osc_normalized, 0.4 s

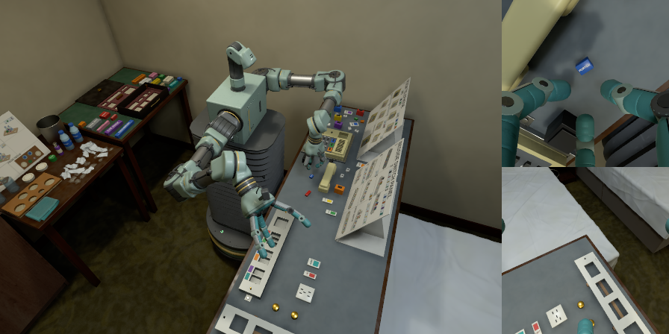R 484 -684 436, 76 -43 -49, -64 -63 -44, 142, tips 0 -82 147, 71 41 147, -71 41 147. L 405 -43 85, -1 0 -100, -34 -94 0, 32, tips 0 24 147, 21 -12 147, -20 -12 147. Base. Camera 641 -1115 1182, -33 62 -71, 91 41 -6

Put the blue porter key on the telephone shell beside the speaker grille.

[0.000, 0.000, 0.000, 0.000, 0.000, 0.000, -1.00, 0.000, 0.000, 0.000, 0.000, 0.000, 0.000, 0.000, 0.000, 0.000, -0.007, -0.006, -0.183, -0.001, -0.004, 0.658, 0.56, 0.000, 0.000, 0.000, 0.000, 0.000, 0.000, 0.000, 0.000, 0.000, 0.000, 0.000, 0.000]
